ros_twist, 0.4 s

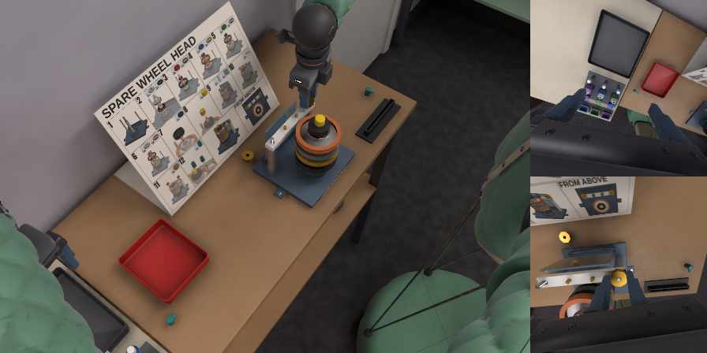R 588 -74 1008, -1 0 -100, -4 -100 0, 27. L 709 594 1185, 0 0 -100, 0 -100 0, 110. Camera 298 659 1903, 26 -47 -84, -88 -47 -1

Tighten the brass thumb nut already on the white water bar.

right_twist: {linear: {x: 0.002, y: 0.002, z: 0.000}, angular: {x: 0.00, y: 0.00, z: -0.56}}
right_gripper: {position: 0.000}
left_twist: {linear: {x: 0.000, y: 0.000, z: 0.000}, angular: {x: 0.00, y: 0.00, z: 0.00}}
left_gripper: {position: 0.110}
